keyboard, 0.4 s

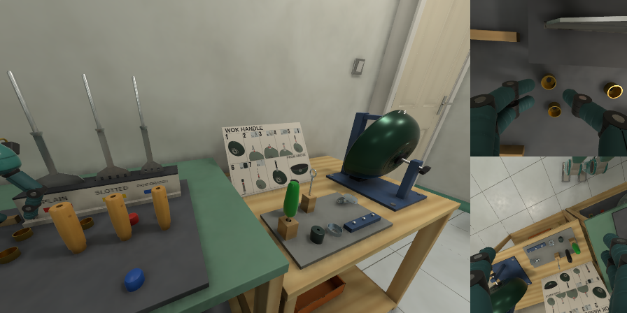R 296 -174 129, 0 100 -1, -100 0 0, 126, tips 0 -75 146, 12 74 147, -12 74 147. L -434 213 244, 0 100 0, 93 0 37, 34, tips 0 26 146, 12 -25 147, -12 -25 147. Base. Camera 281, 0 35 94, 100 0 0

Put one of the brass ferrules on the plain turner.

L> f20 w1
